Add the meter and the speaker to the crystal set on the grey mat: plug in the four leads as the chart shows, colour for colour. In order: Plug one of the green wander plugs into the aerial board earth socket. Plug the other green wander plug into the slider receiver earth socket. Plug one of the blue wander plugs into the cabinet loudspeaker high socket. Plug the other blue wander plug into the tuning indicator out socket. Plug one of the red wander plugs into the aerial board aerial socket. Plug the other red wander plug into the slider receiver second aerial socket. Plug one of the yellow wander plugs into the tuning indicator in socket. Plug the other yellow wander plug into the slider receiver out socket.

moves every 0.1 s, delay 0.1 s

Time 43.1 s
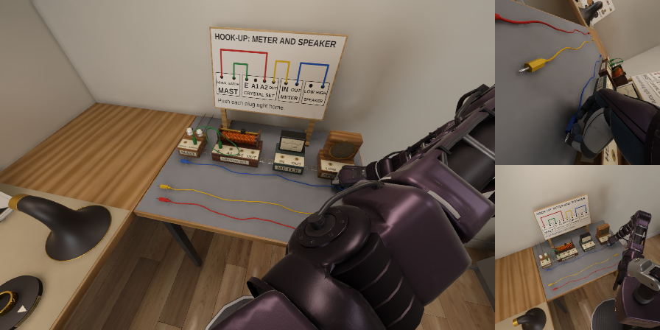C549 R575636345505596526402499522001t514529589i515550590m506536562r492534556l482533550e582534306 E454549

R495497488
R496493490
R498486496
R499479500499498500500
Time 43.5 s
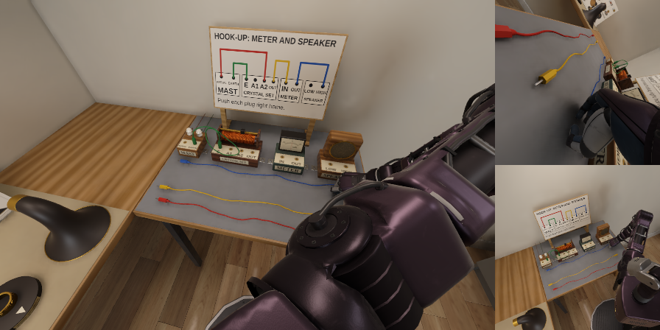C549 R573636340506597525402501521004t515527590i515552592m506536562r491533556l482533550e583531302 E454549

R498477502497492501500
R498477502496486501500
R498481501494480500500
R497485501493477500500
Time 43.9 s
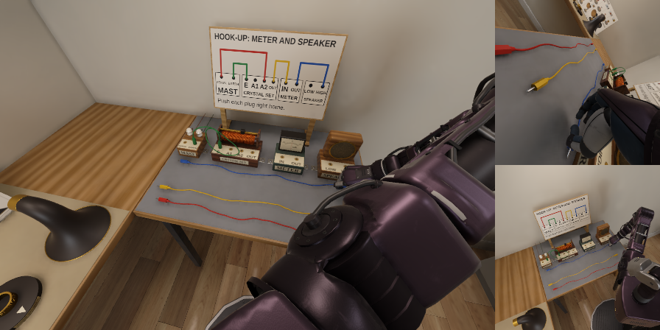C549 R573627340502598522400501508004t515527590i515552592m506536562r491533556l482533550e579525304 E454549

R497489501492476499500
R496491501492476498500
R496492501492476497500
R495493501493476497500
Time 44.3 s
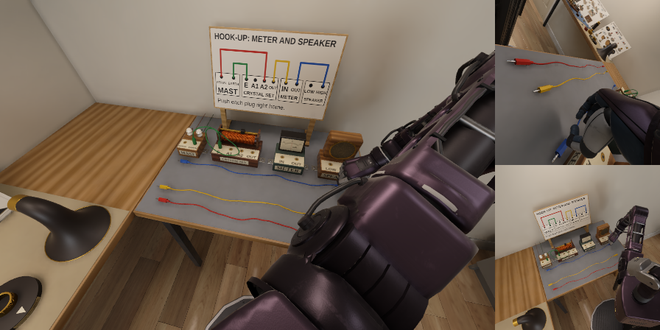C549 R572623340499599513402501478004t515527590i515552592m506536562r491533556l482533550e576525309 E454549

R495495501493476496500
R494496501493476496500
R494497501494476495500
R494499501494476494500
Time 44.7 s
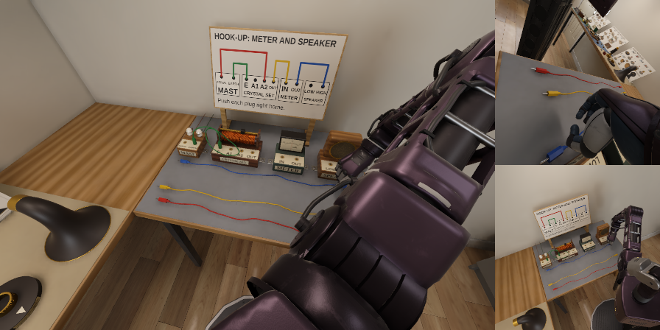C549 R571621340501600503415502447004t515527590i515552592m506536562r491533556l482533550e572527314 E454549

R494500501495476493500
R494501500495476493500
R494503500495476493500
R495505500496476492500
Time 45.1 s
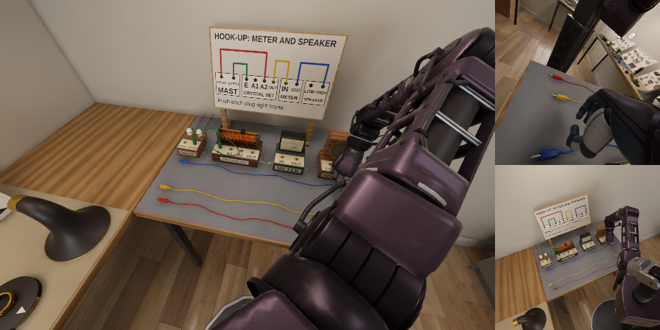C549 R569621340510599497438504422004t515527590i515552592m506536562r491533556l482533550e569528318 E454549

R495507500497477491500
R495508499498477491500
R496507499498482493500e491505509
R497506499499487495500
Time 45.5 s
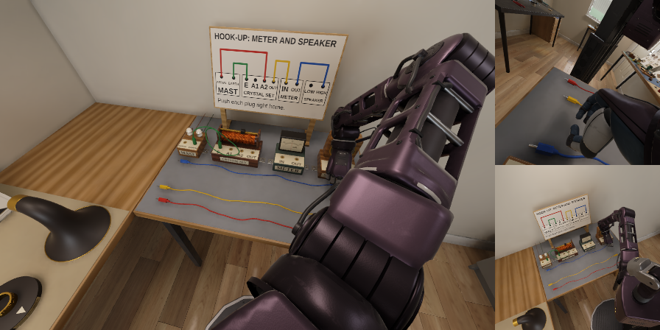C549 R568624340522597497467505406004t515527590i515552592m506536562r491533556l482533550e566531322 E454549

R498504499500493498500
hold
R500499499500500500500
hold
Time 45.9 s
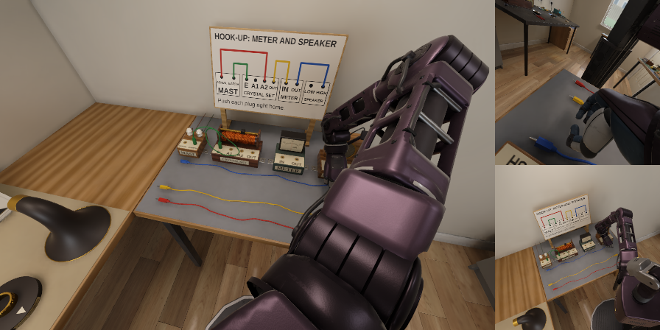C549 R568626340527596500479505402004t515527590i515552592m506536562r491533556l482533550e564532323 E454549

R499499500
hold
hold
R501490500501506502500
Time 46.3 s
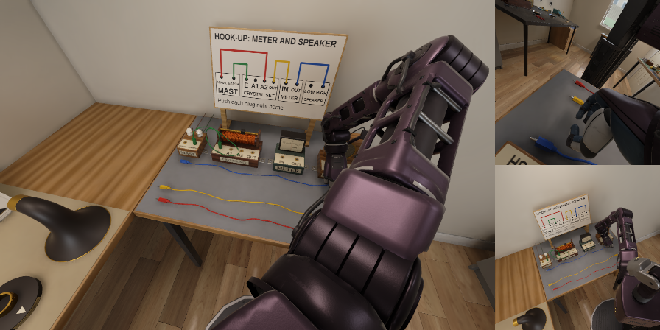C549 R568625341527596499479505402004t515527590i515552592m506536562r491533556l482533550e564532323 E454549

R502480502501513505500
R503474504502518507500
R504474504502521509500
R505477505503523509500
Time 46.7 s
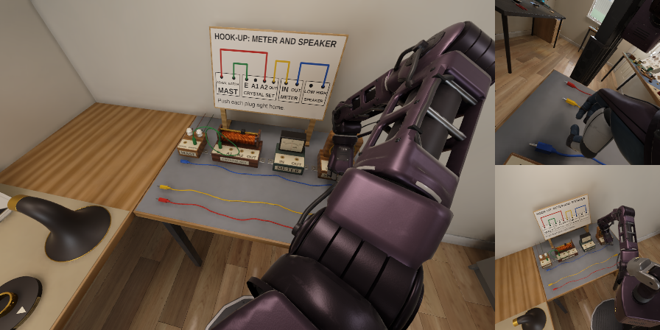C549 R568618342520598497461505408004t515527590i515552592m506536562r491533556l482533550e565527321 E454549

R505482506504524508500
R505487506504523507500
R505490506505523507500
R505494507506523507500
